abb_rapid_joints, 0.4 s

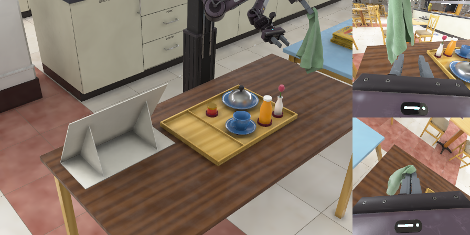R joints 37 12 -52 109 -41 -84 57, 526 64 396, 73 15 -67, 50 -79 37, 2. L joints -3 38 -74 97 56 3 29, 396 84 190, 94 -32 -15, -32 -95 -1, 33. Torso joints 926. Base. Camera 1528 -1578 1062, -63 54 -56, 65 76 -1
T_ROB_R: MoveAbsJ [36.9,12.0,-52.4,108.7,-41.2,-84.3,57.3], vmax, fine, tool0;
T_ROB_R: g_MoveTo 1.9;
T_ROB_L: MoveAbsJ [-3.5,38.3,-74.1,97.1,55.6,3.3,28.6], vmax, fine, tool0;
T_ROB_L: g_MoveTo 33.5;
Set_torso [926.3];
Set_base [0.0,0.0,0.0];

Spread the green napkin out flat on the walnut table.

T_ROB_R: MoveAbsJ [39.6,9.1,-54.5,104.9,-38.7,-86.8,58.9], vmax, fine, tool0;
T_ROB_R: g_MoveTo 0.0;
T_ROB_L: MoveAbsJ [0.4,25.6,-71.0,85.1,56.2,2.8,28.8], vmax, fine, tool0;
T_ROB_L: g_MoveTo 33.0;
Set_torso [925.5];
Set_base [0.0,-0.1,0.0];
